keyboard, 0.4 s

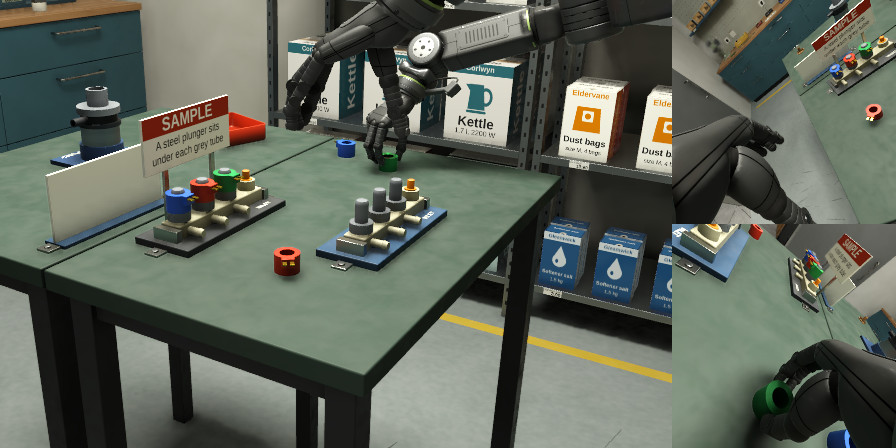R 105 423 1389, 0 100 0, -82 0 -57, 31, tips 12 17 105, 20 60 106, 5 60 105, -8 34 55, -18 33 50. L 17 186 725, 0 100 0, 95 0 -32, 81, tips 13 10 103, 18 -89 104, 3 -90 105, -11 -90 102, -24 -88 86. Base. Camera 447, 1 37 93, 100 -2 0

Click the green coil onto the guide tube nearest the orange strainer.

R> r4 e2 x19 thumb 5 42 -19 index -3 -20 -7 middle -1 -16 -8 ring 0 -1 -3 little 0 0 -2
